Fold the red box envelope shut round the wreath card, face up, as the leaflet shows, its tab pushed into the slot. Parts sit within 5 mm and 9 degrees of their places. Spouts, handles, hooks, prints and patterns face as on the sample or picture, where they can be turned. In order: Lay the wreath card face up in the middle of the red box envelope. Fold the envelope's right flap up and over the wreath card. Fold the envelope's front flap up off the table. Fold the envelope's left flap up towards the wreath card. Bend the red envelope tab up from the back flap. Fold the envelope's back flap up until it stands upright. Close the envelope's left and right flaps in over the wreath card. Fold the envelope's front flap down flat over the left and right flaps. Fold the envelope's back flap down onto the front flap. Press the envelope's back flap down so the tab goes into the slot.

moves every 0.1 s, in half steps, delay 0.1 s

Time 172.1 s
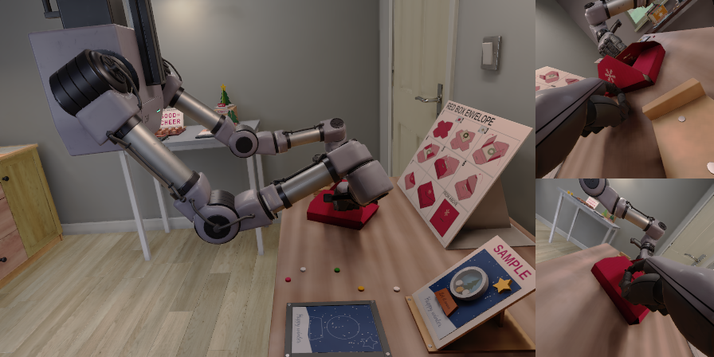C519 R538603461492594533504467594000t533578595i527611621m505540564r489538559l473537554e465577423 L554614512509594468494532594000t533422594i526390622m505460564r489463559l473464555e474563536

R498524501i500499501 L503500507i500499499
R497522500i500499501 L505498509
R499520498i500498501 L506498508
R499516498 L506496508
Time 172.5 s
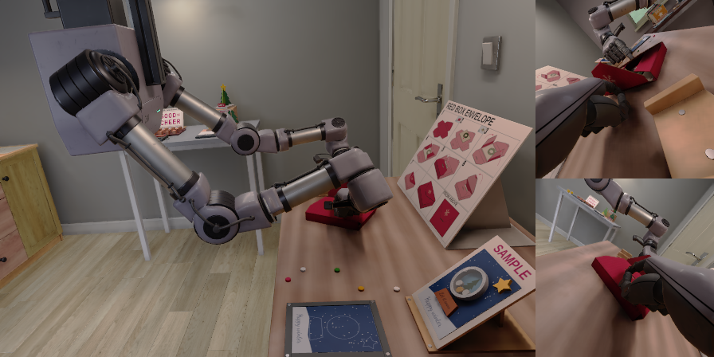C519 R538607461492594533504467594000t533578595i527614620m505540564r489538559l473537554e465577423 L555614514509594468494532594000t533422594i526390621m505460564r489463559l473464555e475562537

R499512498 L508492509i500500501
R500508500i500497501 L507486512
L511466514503500500500
Ri500497501 L514450517507500499500i500501500
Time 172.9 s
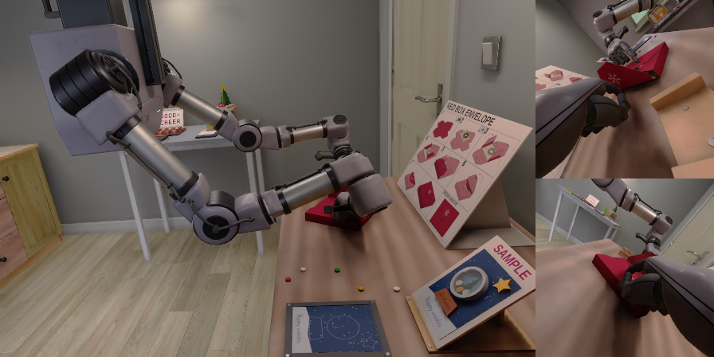C519 R538609461492594533504467594000t533578595i527613621m505540564r489538559l473537554e464577423 L556612516509594468494532594000t533422594i527389621m505460564r489463559l473464555e477559538

Ri500497501 L514442517511500501500
Ri500496501 L510444512513500503500
Ri500496501 L505464506508500501500
Ri500495501 L501486502
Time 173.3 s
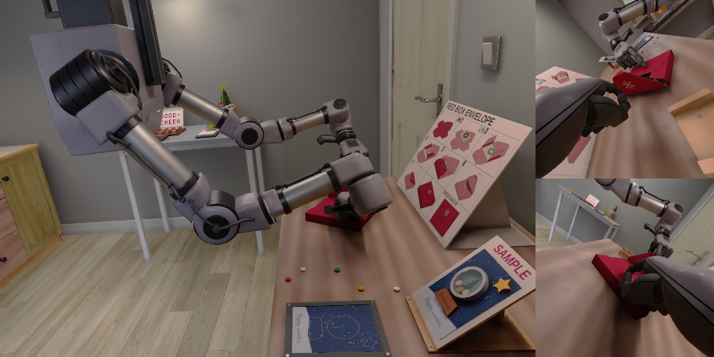C519 R539609461492594533504467594000t533578595i527611621m505540564r489538559l473537554e465577423 L559600519509597476493525597000t533422594i526390621m505460564r489463559l473464555e478558539

hold
hold
Ri500496501
R499502498i500497501 L498500501
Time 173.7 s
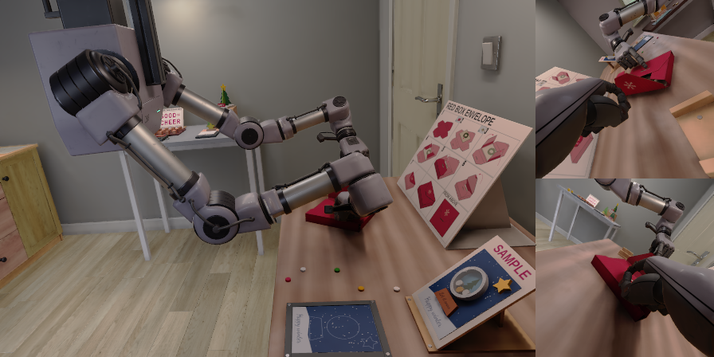C519 R539609461492594533504467594000t533578595i526609621m505540564r489538559l473537554e465577423 L559599520509597476494524597000t533422594i526390621m505460564r489463559l473464555e478557538

L489500506
L477500516501498502500
Ri500498501 L457498530501496504500
L441498538501496507500
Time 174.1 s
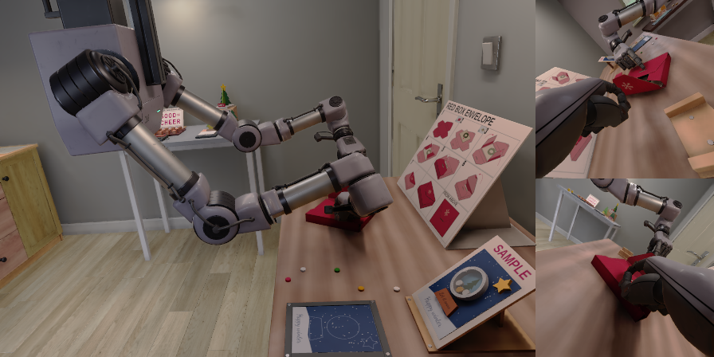C519 R539609461492594533504467594000t533578595i526609621m505540564r489538559l473537554e464577423 L554599523508597477492524597000t533422594i526390621m505460564r489463559l473464555e474562541

L429498537501494507500
Ri500497501 L424498523501492507500
L424502489501492507500
L430506451501494507500
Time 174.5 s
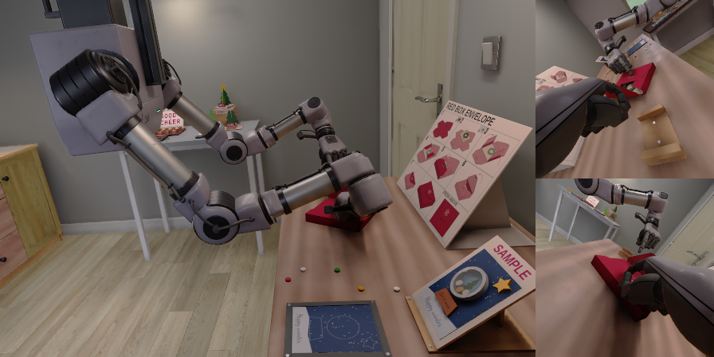C519 R538609461492594533504467594000t533578595i526609621m505540564r489538559l473537554e465577423 L541598528505598478486522597000t533422594i526390621m505460564r489463559l473464555e463571546

L437506425501494507500
L443508420501494507500
Ri500498501 L458510426
L473514432500498503500
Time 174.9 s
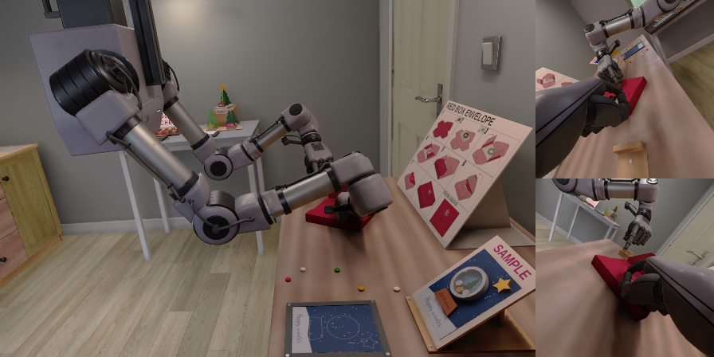C519 R538609461492594533504467594000t533578595i526609621m505540564r489538559l473537554e465577423 L527600511502598479481521596000t533422594i526390621m505460564r489463559l473464555e449582533

L484516436
Ri500499501 L489518445
L494518464
L498518481
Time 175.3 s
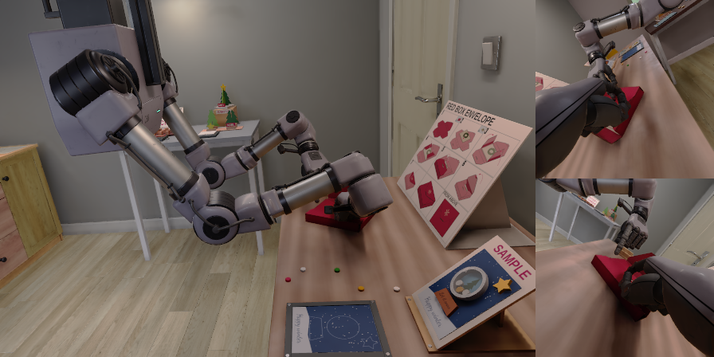C519 R538609461492594533504467594000t533578595i526610622m505540564r489538559l473537554e465577423 L524604500501598479480521596000t533422594i526390621m505460564r489463559l473464555e447583522

L501518494
Ri500499500 L500518500
L500512500
hold
